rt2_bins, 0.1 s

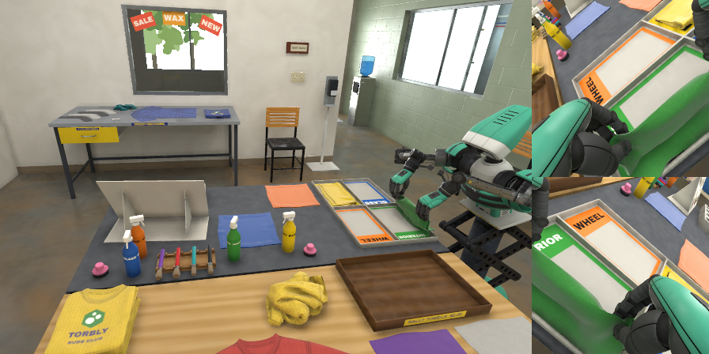R 554 -27 96, -10 7 -99, 98 17 -8, 1, tips 11 43 122, 20 57 126, 3 61 127, -13 53 123, -28 53 109. L 549 158 96, -11 -7 -99, -99 14 10, 0, tips 20 -48 121, 25 -61 126, 4 -53 123, -12 -52 122, -28 -54 109. Base. Camera 1501 1214 806, -18 -89 -41, -98 18 4

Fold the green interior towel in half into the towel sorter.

0 131 128 126 127 131 128 255 128 128 128 128 128 128 128 128 128 128 128 128 128 128 128 132 129 126 128 133 128 255 128 128 128 128 128 128 128 128 128 128 128 128 128 128 128 128 128 128
